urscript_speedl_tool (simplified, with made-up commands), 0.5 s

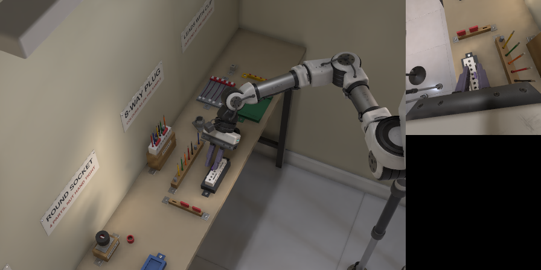R -18 1459 1027, -32 77 -56, -87 0 49, 17. Camera 1534, -3 79 62, 100 3 0

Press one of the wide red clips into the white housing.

speedl(in_tool([0.047, -0.003, 0.041, -0.44, 0.00, 0.53]), a=5)
rq_move(215)
